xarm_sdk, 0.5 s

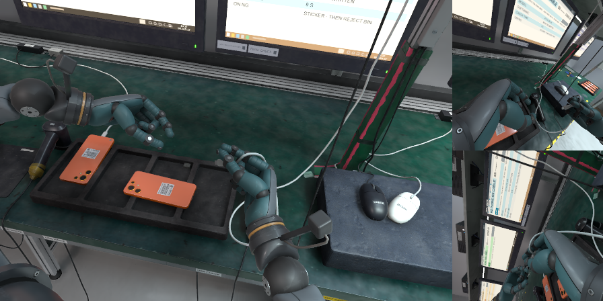R 438 -113 1051, 14 93 35, 98 -8 -17, 0, tips 9 45 123, 17 50 125, 7 45 62, -10 43 56, -22 42 51. L 442 22 1020, 5 -85 -52, -100 -5 -1, 11, tips 15 -27 124, 15 -64 125, 6 -43 75, -10 -41 66, -22 -39 59. Camera 70 -272 1409, 69 29 -66, 45 -89 8
right.set_servo_cartesian([438.2, -113.1, 1050.8, -26.7, -67.3, -69.7])
right.set_gripper_position(0)
right.move_thumb(9.0, 45.2, 122.7)
right.move_index(17.2, 50.0, 124.5)
right.move_middle(6.6, 44.8, 62.3)
right.move_ring(-9.8, 42.6, 56.2)
right.move_little(-21.6, 41.6, 51.2)
left.set_servo_cartesian([442.4, 21.9, 1020.4, -179.0, -58.8, -88.1])
left.set_gripper_position(98)
left.move_thumb(15.1, -27.5, 124.4)
left.move_index(15.5, -63.7, 125.4)
left.move_middle(6.3, -43.3, 74.5)
left.move_ring(-9.7, -40.6, 65.7)
left.move_little(-21.7, -38.8, 59.2)

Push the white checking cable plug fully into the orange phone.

right.set_servo_cartesian([438.2, -113.0, 1050.4, -26.9, -67.3, -69.6])
right.move_thumb(16.1, 58.8, 117.7)
right.move_index(19.0, 37.0, 118.8)
right.move_middle(6.6, 44.8, 62.2)
right.move_ring(-9.9, 42.7, 56.1)
right.move_little(-21.9, 41.5, 51.5)
left.set_servo_cartesian([421.8, -10.4, 1050.3, -179.2, -73.7, -85.8])
left.set_gripper_position(69)
left.move_thumb(15.2, -30.6, 124.9)
left.move_index(15.5, -63.3, 125.9)
left.move_middle(6.3, -43.5, 74.6)
left.move_ring(-9.7, -40.5, 66.5)
left.move_little(-21.3, -38.8, 59.9)
